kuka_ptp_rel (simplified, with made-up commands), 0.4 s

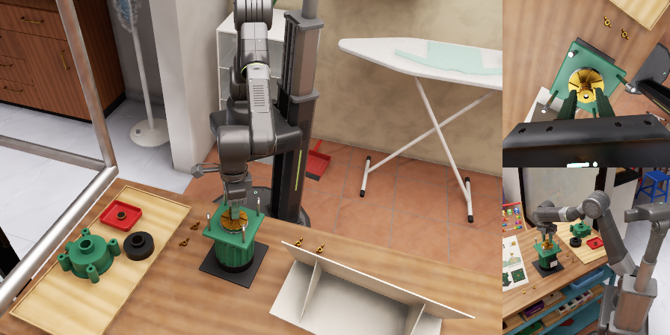R joints -71 41 70 0 69 82, 302 514 220, 0 0 -100, -19 -98 0, 32. Torso joints 483. Base. Camera 552 1203 1037, -29 -68 -67, -92 38 2

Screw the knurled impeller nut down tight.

PTP_REL {A1 0.01, A2 0.07, A3 -0.10, A4 0.14, A5 -0.01, A6 -44.85}
